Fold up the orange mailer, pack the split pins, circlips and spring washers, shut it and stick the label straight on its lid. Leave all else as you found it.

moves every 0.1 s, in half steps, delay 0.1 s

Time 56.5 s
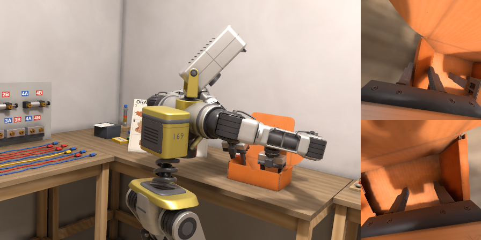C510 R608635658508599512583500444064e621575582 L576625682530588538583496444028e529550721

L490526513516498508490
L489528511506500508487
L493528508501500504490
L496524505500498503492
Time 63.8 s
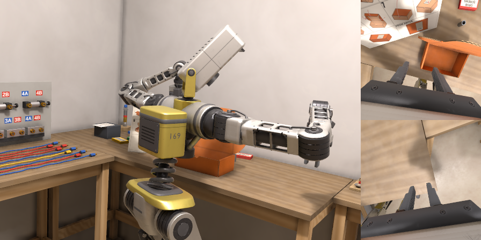C510 R626596596507598521575508435030e593560517 L508574718509599510583498445060e443556727

R499500496 B459502445
B453503438
L499500498 B448503431
B445503426
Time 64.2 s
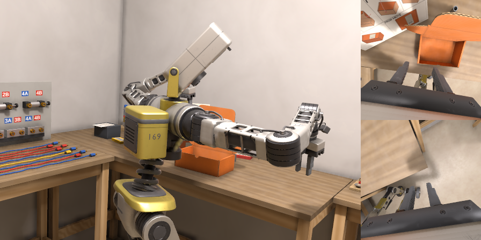C510 R606596565511598519563508423030e557560492 L510574706511599509573498432060e448556726

B442504422
L500500500 B440505420
R498498501 B439505419
B440505419
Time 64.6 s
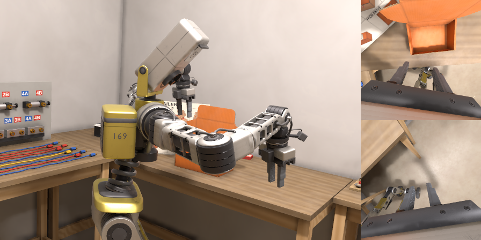C510 R571596530515597517544508410030e505560470 L510574689513599506555498416060e454556723

B441505420
L501500502 B443504422
B446503427
B450503433
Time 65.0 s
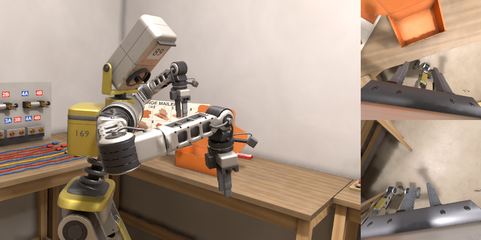C510 R528596504519597513521508403030e451560461 L506574673514599503534498406060e460556719

B455503439
B460502447
B467501455
L500500500 B474501465
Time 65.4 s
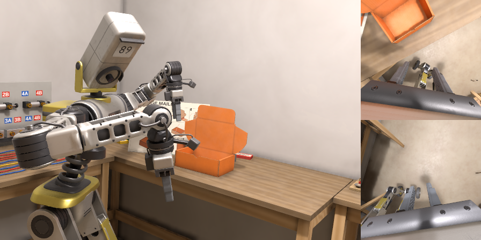C510 R493596492520597509504508400030e412560462 L501574662514599500517498401060e463556716

R504502502 B481501474
B489500485
L500500503
B500500505
